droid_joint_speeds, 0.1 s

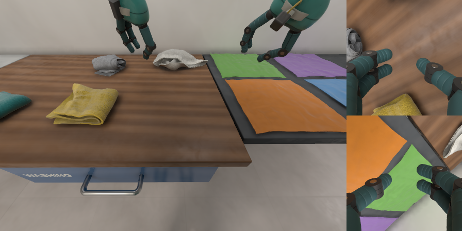R joints 77 68 -73 106 62 -59 17, 565 -233 918, 50 8 -86, 58 71 40, 33, tips 0 -26 146, 12 24 147, -12 24 147. L joints 91 42 -82 89 -115 75 -57, 584 100 915, 41 8 -91, -56 -76 -32, 31, tips 0 25 145, 12 -24 147, -12 -24 147. Torso joints 478. Base. Head 0 45. Camera 190 0 1034, 71 0 -71, 0 -100 0

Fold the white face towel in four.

[-0.07, -0.33, 0.05, -0.15, -0.44, -0.06, 0.65, 0.74, 0.000, 0.000, 0.000, 0.000, 0.000, 0.000, 0.000, 0.000, 0.000, 0.00, -0.05, -0.13, 0.01, -0.33, -0.20, -0.24, 0.75, 0.000, 0.000, 0.000, 0.000, 0.000, 0.000, 0.000, 0.000, 0.000, 0.000, 0.000, 0.000, 0.00, 0.00, 0.00]
